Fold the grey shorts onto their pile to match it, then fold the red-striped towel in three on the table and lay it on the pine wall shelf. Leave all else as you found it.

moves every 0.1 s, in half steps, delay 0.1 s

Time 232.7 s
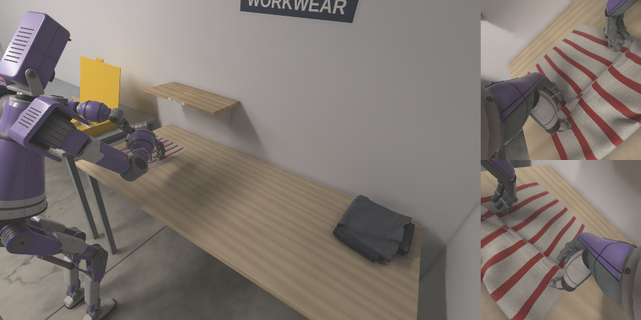C532 R390700563491598483544519588047t515517625i522577626m504580625r487579622e397661477 L350700591486598485433480429048t515486624i521422625m504424625r487423622e267632571

R498498496515500494500i500502500 L497500497512500488500
R497500497515500494500 L497500499512500488500m500499500r500499500
R498500496515500494500 L497500497511500491500
R498500496514500492500 L497500497513500490500
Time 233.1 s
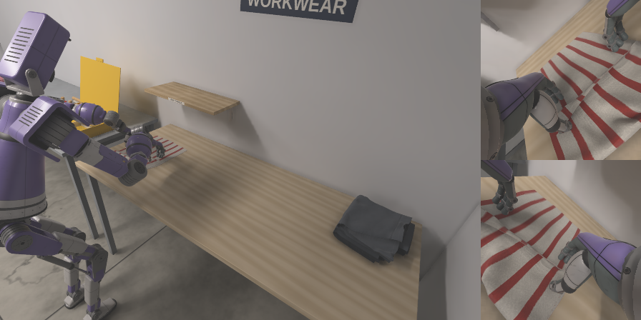C532 R390700563497600493545508589051t515514624i521580626m504580625r487579622e397663472 L350700591495600494432492427051t515486625i521420625m504420626r488421621e262634570

R498500496514500492500 L498500496512500488500
R496502495515500494500 L496502495512500488500
R498502495516500493500 L498500496512500488500
R498502496515500494500 L497502497510500489500
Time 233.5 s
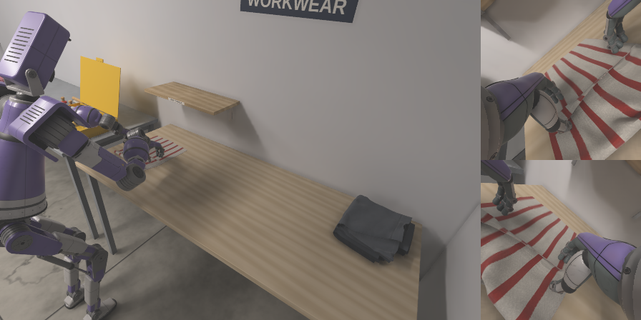C532 R389700562502600504545496589051t515514624i521580626m504580625r487579622e397665467 L349700590503600504432504427051t515486625i521420625m504420626r488420621e258636568

R499500498509500496500 L498500496
L499500498
hold
hold
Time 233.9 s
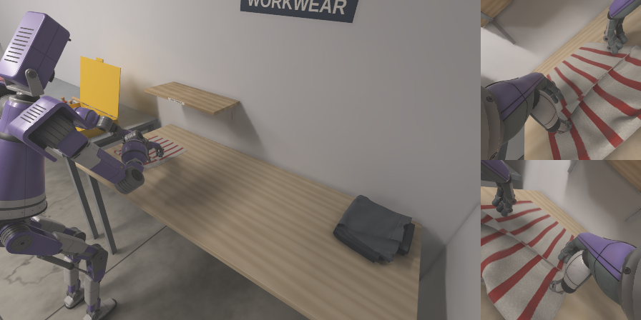C532 R389700562505599510545489589051t515514624i521580626m504580625r487579622e396667464 L349700590507600507432510427051t515486625i521420625m504420626r488420621e255638567

R499502498 L496504502
R501504497 L493506505
R504506498 L493506505502500499500
R505504502 L497504508
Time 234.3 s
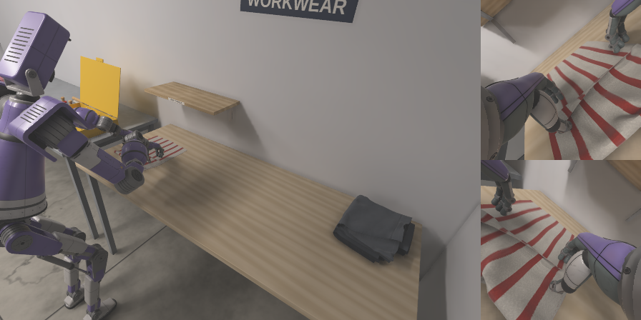C532 R390701562505599509545490589051t515514624i521580626m504580625r487579622e396667463 L349701591507600507432510427051t515486625i521420625m504420626r488420621e255638567

R508502508502500499500 L503502512
R514500516 L510500517502500499500
R517500523502500499500 L515498524e516494506
R518498527504500498500 L517498530501500497500e518492507
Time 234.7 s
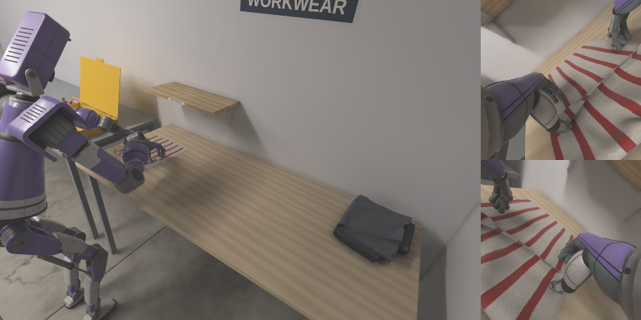C532 R392701564505599510545489589051t515514624i521580626m504580625r487579622e396667464 L350701593507599509432511428051t515486625i521420625m504420626r488420621e255638567

R520498531 L518498531501500497500
R520500531 L518500531502498499500
R518498531502500499500 L517500530504500498500
R518500527 L517500528
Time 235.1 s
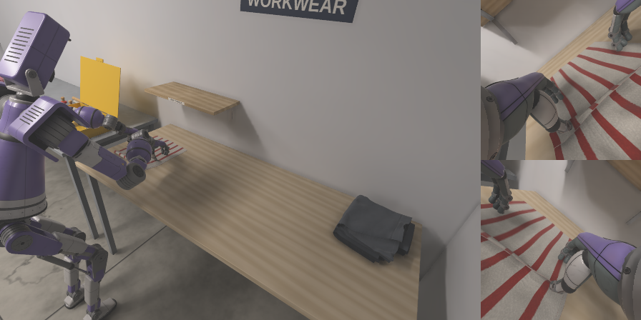C532 R396701571506599512545487589051t515514624i521580626m504580625r487579622e396665470 L354701601509599510432513428051t515486625i521420625m504420626r488420621e260637568

R518498527 L517498528
R518498525 L518498525
R518500525e504486520 L518500525
R518498525 L518500525
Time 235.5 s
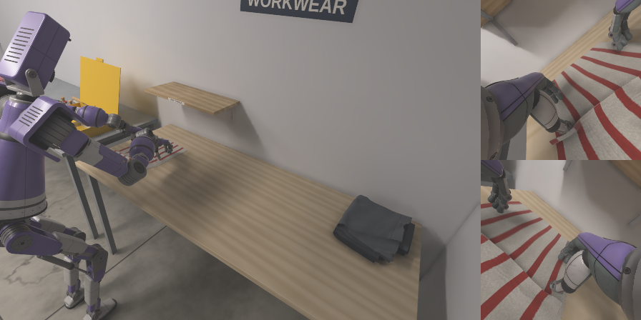C532 R400701576506599512545487588051t515514624i521580626m504580625r487579622e396663473 L357701605509599510432514428051t515486625i521420625m504420626r488420621e264637569

R517498523 L517498523
R515496524 L518496521498500501500
R513492525498500501500 L518492521496498502500
R512488523495500502500 L516490521497498503500
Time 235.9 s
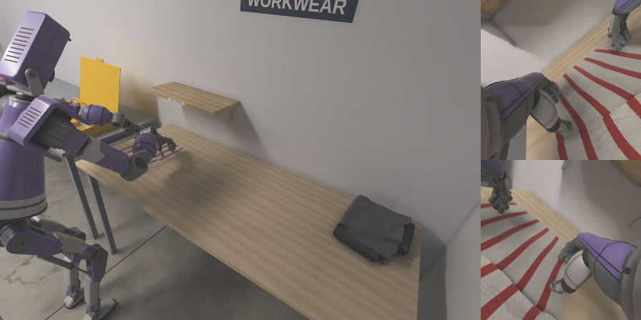C532 R403700581506599512545487588051t515514624i521580626m504580625r487579622e396661478 L361700610509599509432513428051t515486625i521420625m504420626r488420621e269636569

R511486519495500502500 L514486518497500503500
R509486516496500502500 L512484512497500503500
R505488511 L508488509e516484506
R503490507498500501500 L508490508498500501500
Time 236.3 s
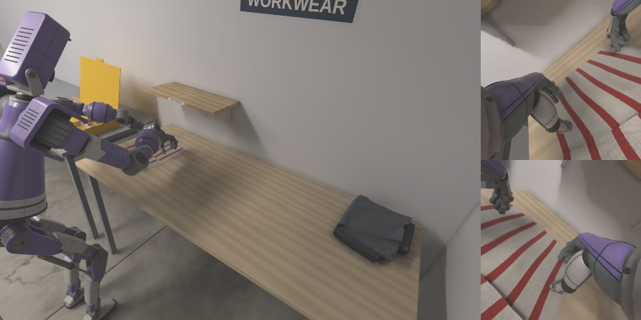C532 R405697585504600509545490589051t515514624i521580626m504580625r487579622e396657483 L364698614506600507432509427051t515486625i521420625m504420626r488420621e274634570

hold
R501498502
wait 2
B501500500
B510499500
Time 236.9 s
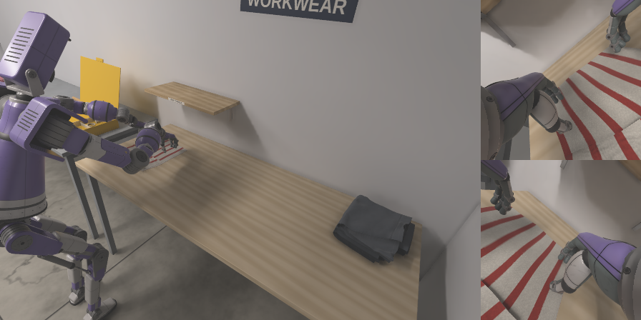C532 R405696585504600508545491589051t515514624i521580626m504580625r487579622e396656485 L364697614506600506432509427051t515486625i521420625m504420626r488420621e275632571

B525499500
B539498500
B545498501
B541498501
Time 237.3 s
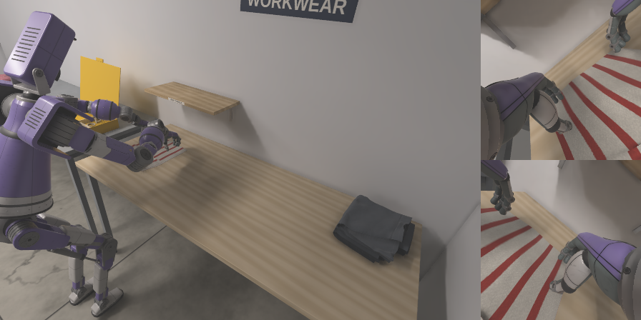C532 R410696592504600508545491589051t515514624i521580626m504580625r487579622e401656492 L369696621506600507432509427051t515486625i521420625m504420626r488420621e280632578

B527499500
hold
hold
hold
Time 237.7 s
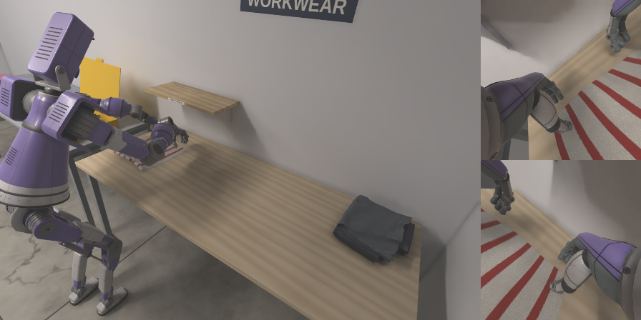C532 R418697604504600507545492589051t515514624i521580626m504580625r487579622e408656502 L377697632506600506432508427051t515486625i521420625m504420626r488420621e287632588

hold
hold
hold
hold
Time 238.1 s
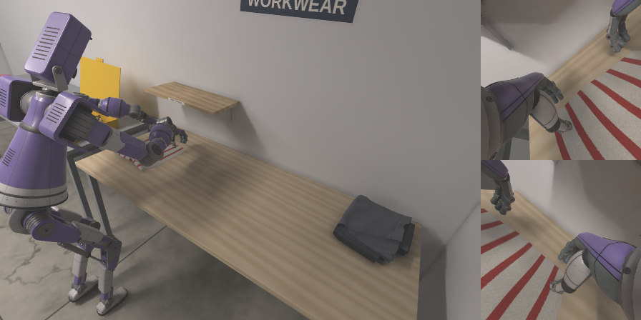C532 R417697602504600508545491589051t515514624i521580626m504580625r487579622e408656502 L376697631506600506432509427051t515486625i521420625m504420626r488420621e287632587

R500502500498500501500t500502500i500498499m500499500r500498500 L500502500498500501500t500498500i500501501m500502500r500501500
R499506503496500502500t500505500i500495499m500495500r500495500 L501504502t500495500i500504501m500505500r500505500
R498508505495500502500t500505500i500495500 L502506504497500503500t500495500m500505500
R500508504495500502500t500505500i500496500m500495500r500495500 L500508504493500505500t500495500i500506500m500505500r500505500
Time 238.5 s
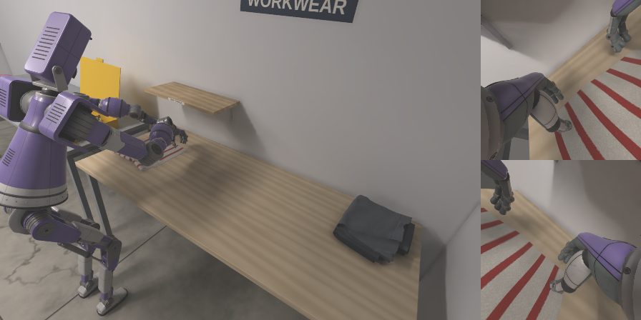C532 R417697603503600506545493589045t515517624i521576625m504577625r487576622e407656503 L376697631505600505432508427045t515483625i521423626m504424626r488423621e288632587

R500508504495500502500t499500500i500500501m500499500 L501510506494500507500t500497499i500503499m500502499r500503500
R500510504493500503500t500506500i500497500m500498500 L501510506496500506500t501490498i500506499m500503499
R498510505493500503500t500501500i500498500 L502508504495500504500t500499500i500502500m500501500
R500506504t500505499i500496499 L499504503t500495500i500504500m500502500
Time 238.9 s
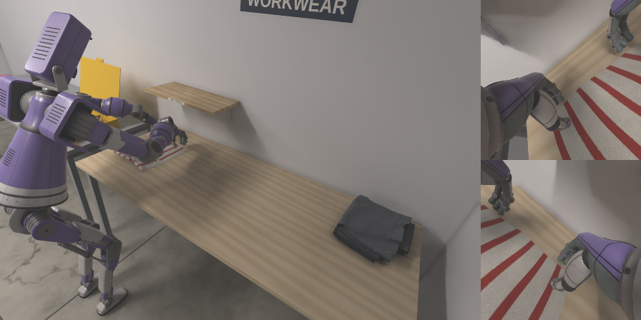C532 R417699603501600502545498589040t515520624i521574626m504574625r487573622e407655505 L376699632501600502432502427036t515478624i521427625m504427625r488427621e291632587

R501502502t501511498i500493499m500496500 L501502502498500501500t499503501i500499501m500500501
R500500500t500499500i500501500m500499500 Lt500502500i500499500
Ri500502501 Li500498500m500499500
hold
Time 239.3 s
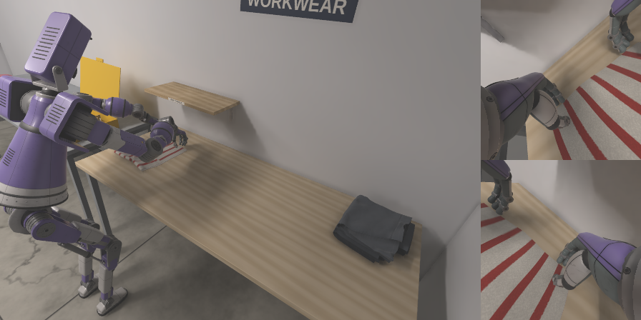C532 R417700604501600500545500589027t516528623i521568625m504571625r487572622e406654507 L376700632500600500432500427034t515477624i521429626m504428626r488427621e292632587

hold
R500506500 L500506500
R500512500 L500512500
R500516500 L500516500
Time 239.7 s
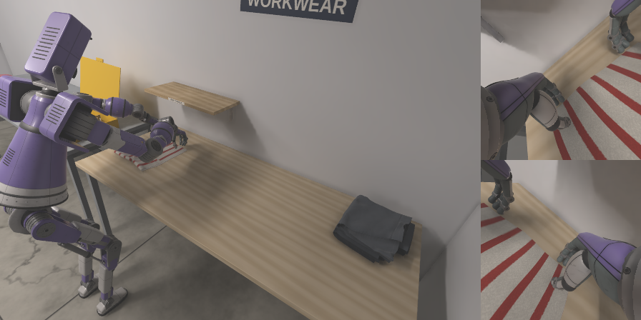C532 R417700604501600500545499589036t515521624i521572626m504572625r487572622e406654506 L376700632500600500432500427036t515478624i521428625m504427625r488427621e292632587

R500516500 L498516501
R500516500 L500516500
R500514500 L500516500
R500512500 L500512500
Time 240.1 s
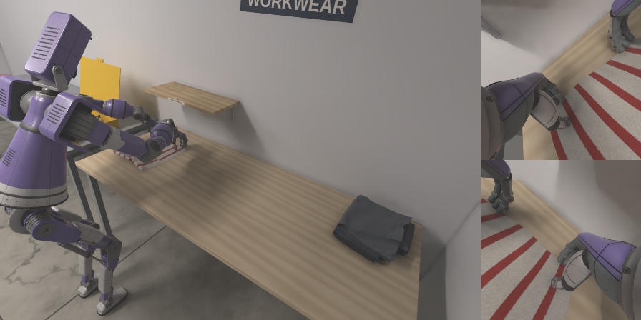C532 R416704604500600500545499589036t515521624i521572626m504572625r487572622e405655506 L376704632500600500432500427036t515478624i521428625m504427625r488427621e293634586

R500510500 L499512498
R500510500498502501500
L499510498i500498500
Ri500501500
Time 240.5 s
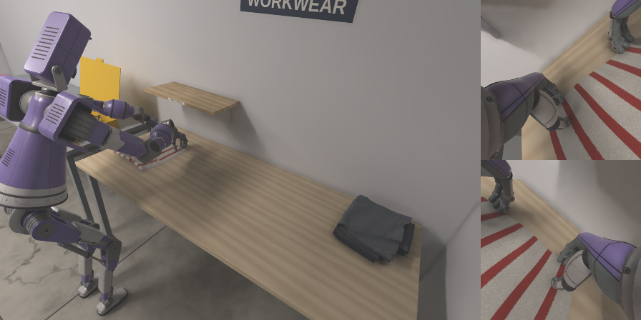C532 R416704604501600501545499589036t515521624i521572626m504572625r487572622e404655507 L376704633501600501432501427035t515479624i521429625m504428625r488427621e293634586

Rt500500501 Lt500500501
hold
R502508499 L500508500t500501501m500500501
Ri500501500 Li501499501
R502508499
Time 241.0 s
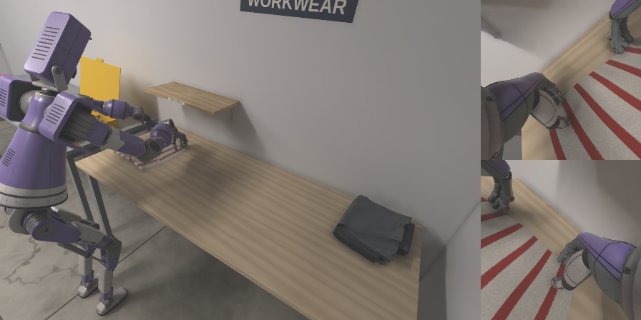C532 R416704604500600500546500589036t515521625i521572625m504572625r487572622e404655507 L376704632500600500432500427036t515478625i521427625m504428625r488427621e293634586

Lm500499501
L497508499
hold
Lt501501500
Li500499500m500499500
Lt501502500
Rt500504499i500498500m500498500r500497500 Lt500497500i500504500m500503500r500502500
R498506496t500506499i500496500m500496500r500495500 L497508497t500495500i500506500m500505500r500505500
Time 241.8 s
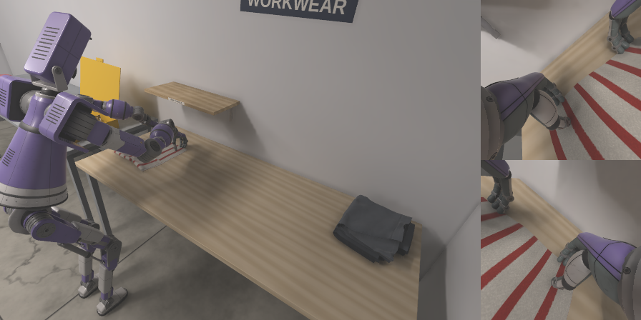C532 R416704604500600500546500589036t515521625i521572625m504572625r487572622e404655507 L376704633501600500432501427036t515478625i521428626m504428625r488427621e293634586

R498506495t500506500i500495500r500495500 L496508495m500505500
R497508493i500495500m500496500r500495500 L495510493t500494500i500507500m500505500r500505500
R496508491t500503500i500495500m500496500r500495500 L492510492t500494500i500506500m500505500r500505500
R496508491t500504500i500495500m500496500r500495500 L492508492t501494500i500507500m500505500
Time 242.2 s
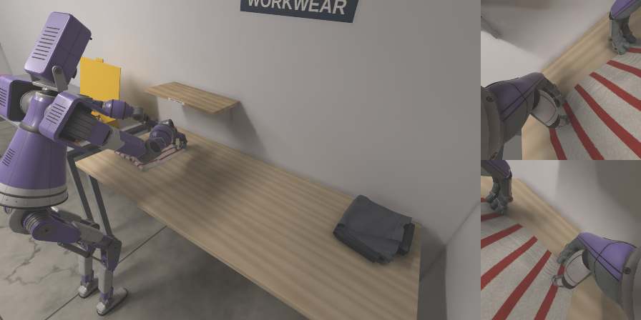C532 R416704603500600500546499589026t515527624i521568625m504568625r487567622e405656506 L375704632501600500432501427026t514474625i521433626m504433625r488432621e292634586

R496508491t500503500i500495500m500496500r500495500 L492510492t501495500i500507500m500505500r500505500
R496508491t500503500i500495500m500496500r500495500 L492510492t500494500i500507500m500505500r500505500
R496508491t500503500i500494500m500496500r500495500 L492510491t500494500i500508500m500505500
R496510491t500503500i500494500m500496500r500495500 L492510491t500494500i500508499m500506500r500505500
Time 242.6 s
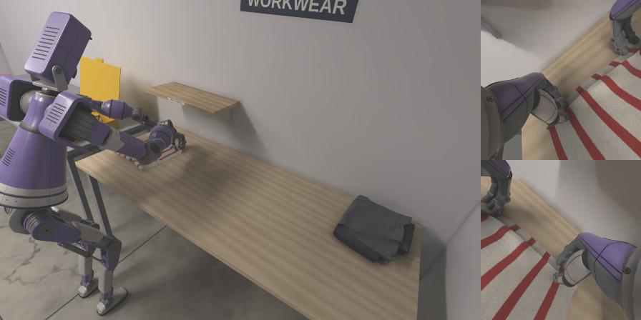C532 R415704602500600501546499589016t515532624i521563626m504563625r487561622e405657505 L375704631501600501432501427013t515467625i521440626m504439626r488438621e290634586

R496510491t500503500i500494499m500496500r500495500 L492510492t500494500i500509499m500506500r500505500
R496510491t500503500i500494499m500496500r500494500 L492510492t500494499i500508498m500506499r500505500
R496508491t500503500i500494500m500496500r500494500 L490510493t500493499i499507498m500506499r500505500
Rt501503500m500496500r500494500 L493510494i499504499m500506500r500505500
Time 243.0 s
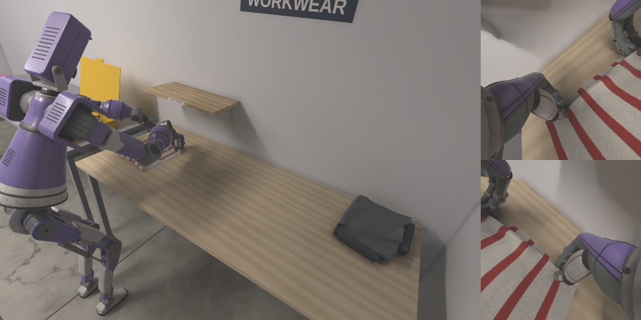C532 R414704601500600501546499589006t514536624i521557625m504558625r487554622e405658503 L374704629501600501432501427001t515462625i522447626m504445626r488444622e289634586

Rt500503500i500495500m500496500r500495500 Lt500497499i499503499m500506500r500505500
R500510496t500504500i500493499m500495500 Lt500496499m500501499r500506500
Rt500504500i500494499m500495500 Lt501483494i499511496m500504497
Rt500505500i499498499m500495500 Lt503471489i498516494m500507496
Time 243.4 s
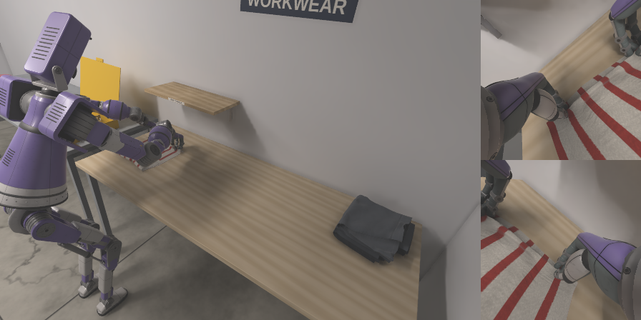C532 R414704600500600501546499589001t515538624i522553626m504553625r487548622e405658503 L373704629501600501432501427000t515463626i521449626m504449626r488450622e288634586

R501508497t500501500i499499499m500494500 Lt504464483i498520491m501510495
Rt501509497i499492497m500497498
Rt502522492i499485494m501494496
Rt504533485i498481491m501492494
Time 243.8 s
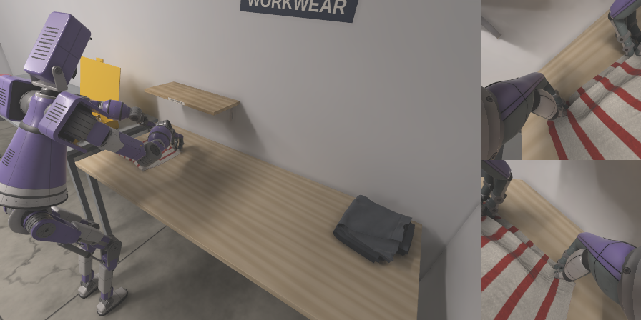C532 R413704600500600501546499589000t515537625i521550626m504550626r487547622e405658503 L373704628501600500432501427000t514459625i522450626m505450625r488453622e288634586

Rt504535483i496481491m501491495
Rt504533484i495483492
hold
R504504498500500500500i497481491 L495506502
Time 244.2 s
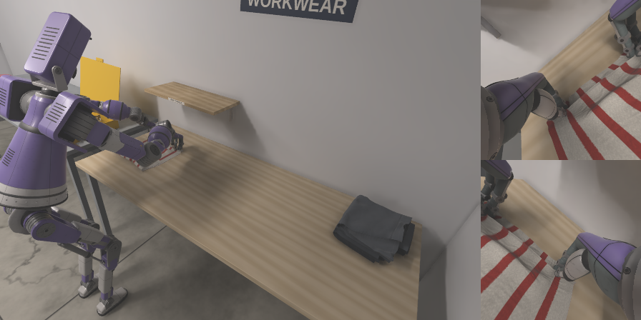C532 R413704600500600500546500589000t514540625i521548625m505549625r487547622e405658503 L373704628501600500432501427000t513459625i521449626m505450625r488453622e288635586

R505496496502500499500 L493500499501500502500
R503482492503500497500 L490488498504500500500
R499468487505500496500 L488474492505500498500
R495462483505500498500 L484464489505498496500
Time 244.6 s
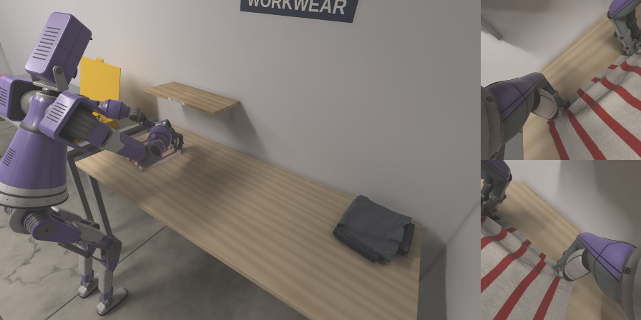C532 R413702599501600502545498589000t514540625i522548625m505549625r487547622e406658502 L373702628501600502432502427000t513459625i521449626m505450625r488453622e286634587

R493462479505500498500 L483462486505498496500
R491466480505500496500 L485466485505500498500
R492474482505500496500 L485474487505500498500
R495484485 L487484490
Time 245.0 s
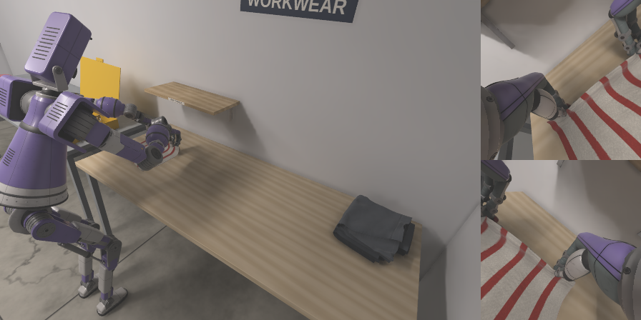C532 R411694596503600507545493589000t514540625i522548625m505549625r487547622e408659497 L370694624504600505432507427000t513459625i521449626m505450625r488453622e280632588

hold
hold
L497500503
hold
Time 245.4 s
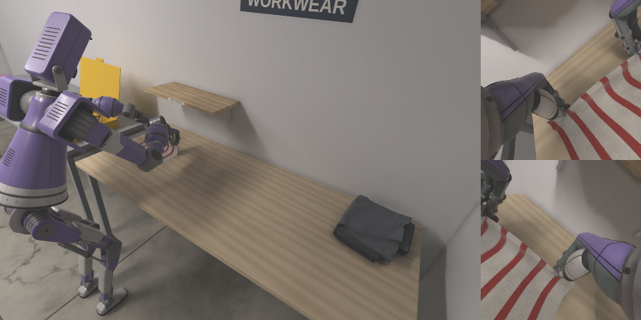C532 R410693595504600507545492589000t514540625i522548625m505549625r487547622e408660496 L369693623505600506432508427000t513459625i521449626m505450625r488453622e277632588

hold
L495502502
hold
R504498498
R502494495502500499500 L495496498
R499486492 L491488495502500499500
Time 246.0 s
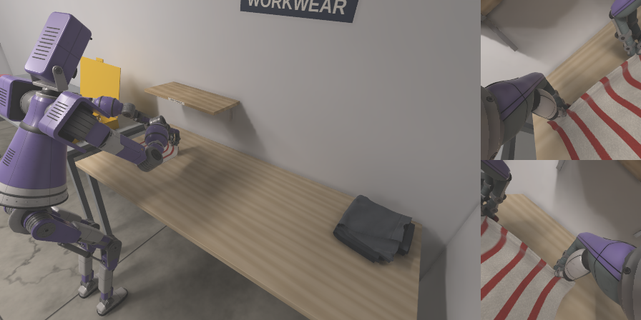C532 R410693595504600507545492589000t514540625i522548625m505549625r487547622e409660496 L369693623505600506432508427000t513459625i521449626m505450625r488453622e277632588

R494480485501500497500 L489480490504500498500
R488472483503500497500 L486474482503500497500
R482470475505500498500 L481470476505498496500e470486502
R480468469505500498500 L477470468505498496500
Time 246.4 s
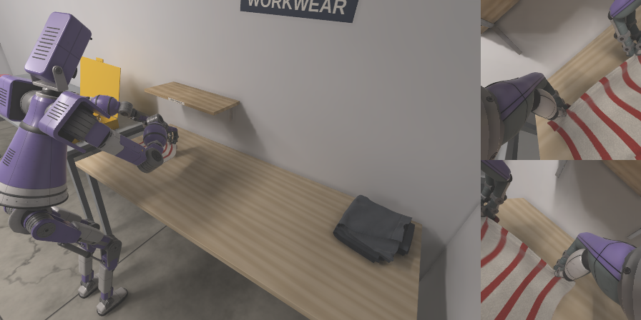C532 R408688592505599510545489589000t514540625i521548625m505549625r487547622e409660494 L367688620507599508432511427000t513459625i521449626m505450625r488453622e274631588

R475472463505500498500 L475472463505500496500
R474478461505502498500 L472476462505500496500
R471484458505500496500e506508469 L472482460505500496500
R470484456505500496500e507508466 L468484457505500496500
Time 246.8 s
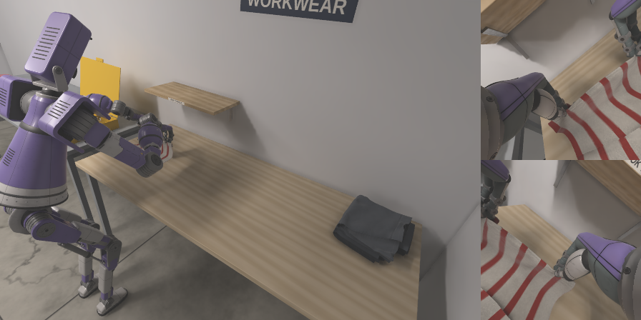C532 R402682585507599514545484588000t514540625i521548625m505549625r487547622e410662488 L362682612511599512433516428000t513459625i521449626m505450625r488453622e266629587

R469488455507500497500e503510466 L467490455505500496500
R469494455507500497500 L467494455505500496500
R470504456507500497500 L468504457505500496500
R470512456507500497500 L468510457507500495500
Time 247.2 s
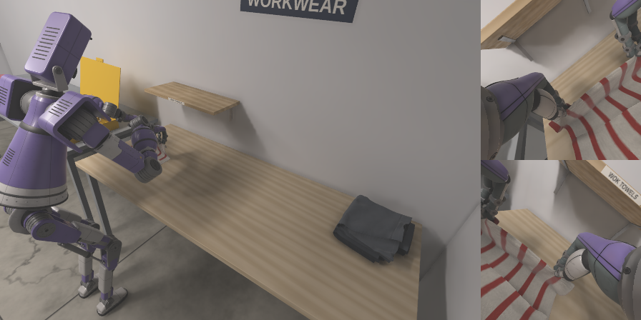C532 R396680575510598520544478587000t514540625i521548625m505549625r487547622e411664481 L356680603514598516434521428000t513459625i521449626m505450625r488453622e258630585

R470520456507500495500 L468520457508500494500
R473524457508500494500 L468526457508500492500
R473528459508500494500 L471530458508500492500e471516480
R474530461509500496500 L472530462507500495500
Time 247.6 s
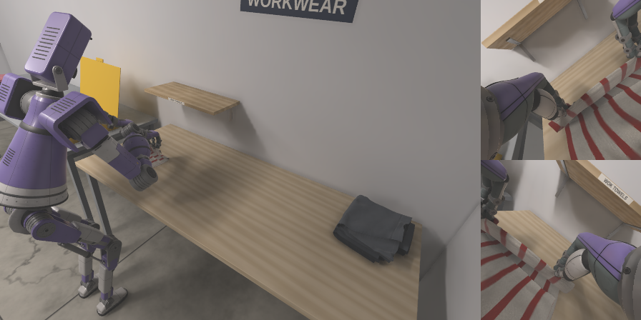C532 R390684567513596525543471586000t514540625i521548625m505549625r487547622e408668472 L349685594519596521435528430000t513459625i521449626m505450625r488453622e251633581

R474532461507500497500 L473530464507500495500
R475534463507500497500 L474534466507500495500
R477534467507500497500e490506457 L477536468507500495500
R479540468507500497500e490506457 L477540468506500493500
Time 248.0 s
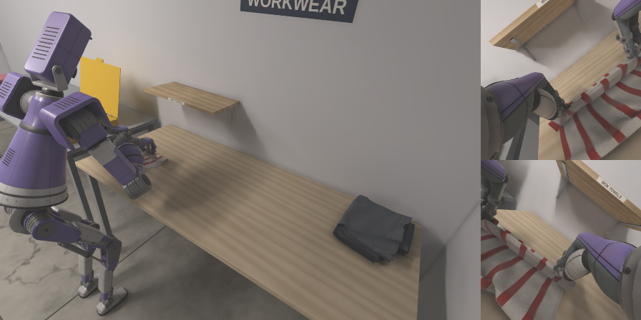C532 R385691559516594531542465584000t514540625i521548625m505549624r487547622e405671461 L344691587523594526436534431000t513459625i521449626m505450625r488453622e246637577

R483538472507500495500e488504462 L481536471504500494500
R486532478505500496500 L484532479505500496500
R489524485504500498500 L489524485
R493520490502500499500 L492520491502500499500
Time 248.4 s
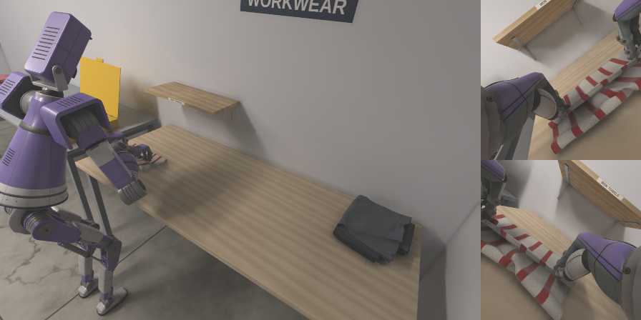C532 R381698554518592535542461582000t514540625i521548625m505549624r487547622e402672453 L341698582526592529438539432000t513459625i521449626m505450625r488453622e243641573

R498512495502500499500 L496510495
R499504498
hold
hold
R503498501493500503500i497482491 L501498502495500504500i498520491
